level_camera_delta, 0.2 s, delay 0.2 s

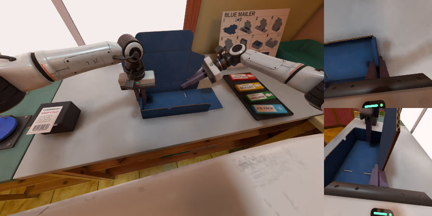R 114 386 434, -81 58 -11, -14 -2 99, 2. L -94 411 330, -1 100 1, -99 -1 -14, 10. Base. Head -14 54. Camera 428, 0 81 59, 100 0 0

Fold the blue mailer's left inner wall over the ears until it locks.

R500503501500500500540 L500513498498500500490 B500500500 E499500
